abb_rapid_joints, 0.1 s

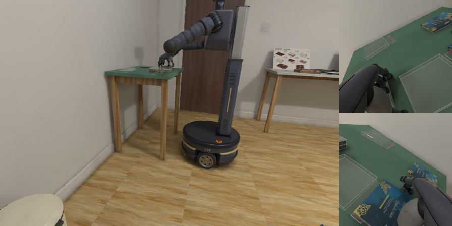R joints 42 64 -59 107 65 -41 25, 522 -234 814, -4 26 -97, 94 33 5, 96, tips 18 -14 121, 24 128 112, 3 106 125, -12 102 123, -36 120 90. L joints 56 27 -82 117 20 -88 97, 479 10 823, 6 -20 -98, -99 -16 -3, 44, tips 15 -6 124, 15 -88 126, 6 -44 74, -10 -40 66, -21 -39 60. Torso joints 650. Base. Camera -19 1538 956, 25 -91 -34, -96 -28 4
T_ROB_R: MoveAbsJ [42.0,63.5,-58.7,107.1,65.5,-41.4,25.3], vmax, fine, tool0;
T_ROB_R: g_MoveTo 96.0;
T_ROB_R: Set_thumb [17.8,-13.5,121.4];
T_ROB_R: Set_index [23.8,127.9,112.3];
T_ROB_R: Set_middle [2.8,106.0,124.6];
T_ROB_R: Set_ring [-12.0,102.2,123.1];
T_ROB_R: Set_little [-35.9,119.6,89.9];
T_ROB_L: MoveAbsJ [55.9,26.6,-81.5,116.8,20.1,-88.5,97.2], vmax, fine, tool0;
T_ROB_L: g_MoveTo 44.3;
T_ROB_L: Set_thumb [14.8,-6.4,124.2];
T_ROB_L: Set_index [15.0,-87.6,125.6];
T_ROB_L: Set_middle [6.4,-43.8,74.2];
T_ROB_L: Set_ring [-9.6,-39.9,66.1];
T_ROB_L: Set_little [-21.2,-38.8,59.7];
Set_torso [649.8];
Set_base [0.0,0.0,0.0];

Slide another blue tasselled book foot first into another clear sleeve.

T_ROB_R: MoveAbsJ [41.5,62.8,-59.0,107.2,63.0,-41.4,26.5], vmax, fine, tool0;
T_ROB_R: Set_thumb [15.3,-0.2,124.2];
T_ROB_R: Set_index [24.0,129.5,111.3];
T_ROB_R: Set_middle [3.1,101.9,125.1];
T_ROB_R: Set_ring [-10.6,89.5,125.0];
T_ROB_R: Set_little [-36.5,121.2,87.2];
T_ROB_L: MoveAbsJ [55.2,26.0,-82.2,115.6,19.0,-87.9,97.3], vmax, fine, tool0;
T_ROB_L: Set_thumb [14.7,-6.3,124.2];
T_ROB_L: Set_index [15.1,-87.2,125.2];
T_ROB_L: Set_middle [6.4,-43.8,74.3];
T_ROB_L: Set_ring [-9.7,-39.8,66.0];
T_ROB_L: Set_little [-20.6,-38.9,59.7];
Set_base [0.1,0.0,0.0];
